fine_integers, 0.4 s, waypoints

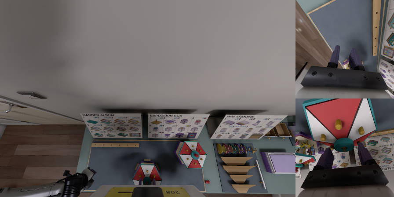R -16 3 214, 42 0 -91, 1 100 0, 68. L 21 343 215, 0 0 -100, 86 -51 0, 28. Base. Head 0 69. Camera 216 0 995, 36 0 -93, 0 -100 0
-1632,314,21430,135,27133,28,6812,2119,34266,21492,27252,15621,24,2846,0,0,0,14,11983

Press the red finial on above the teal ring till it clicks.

-3118,-5808,22715,-2115,27472,405,6812,2150,34288,21495,27254,15618,20,2846,3,9,1,7,11984
